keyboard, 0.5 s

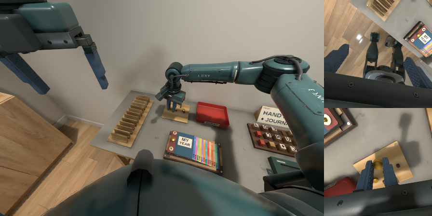R 49 418 392, 0 100 0, -84 0 54, 19. L -184 129 189, 0 100 0, 99 0 14, 110. Base. Head -8 47. Camera 529, 0 73 69, 100 0 0

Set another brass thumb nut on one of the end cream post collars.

R> d2 r11 s62 q56 x8
